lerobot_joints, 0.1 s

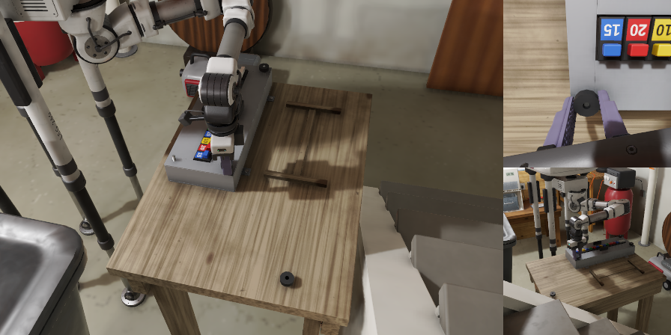R joints -27 97 90 122 85 86 81, 579 -232 78, 1 0 -100, -5 100 0, 29. Torso joints 599. Base. Camera 711 -936 856, -7 67 -74, 100 7 -4
{"j1.pos": -26.7, "j2.pos": 97.4, "j3.pos": 90.4, "j4.pos": 122.4, "j5.pos": 84.9, "j6.pos": 85.8, "j7.pos": 81.3, "grip.pos": 26, "t1.pos": 598.7, "forward.pos": 0.0, "left.pos": 0.0, "turn_left.pos": 0.0}

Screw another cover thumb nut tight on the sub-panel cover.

{"j1.pos": -26.4, "j2.pos": 96.3, "j3.pos": 89.8, "j4.pos": 122.7, "j5.pos": 84.8, "j6.pos": 86.9, "j7.pos": 111.0, "grip.pos": 21, "t1.pos": 598.8, "forward.pos": -0.2, "left.pos": 0.0, "turn_left.pos": 0.0}
